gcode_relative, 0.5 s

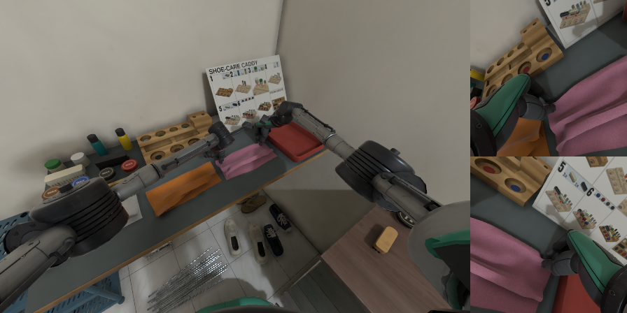R 670 -257 17, -8 8 -99, 93 35 -4, 0, tips 15 40 125, 17 54 126, 6 45 63, -10 42 57, -21 41 51. L 594 -65 17, -1 -12 -99, -93 -35 5, 0, tips 15 -39 125, 16 -52 126, 6 -45 63, -10 -42 56, -22 -41 51. Base. Head -12 42. Camera 99 -17 515, 70 -16 -70, -21 -98 1

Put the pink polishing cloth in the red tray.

T1 G91 G1 X-4.9 Y-0.9 Z32.0 A1.8 B-4.3 C0.0 S0.3
T1 M100 (little) -0.5 1.1 0.1
T2 G91 G1 X-5.6 Y-2.3 Z34.8 A1.5 B-4.1 C0.0 S0.4
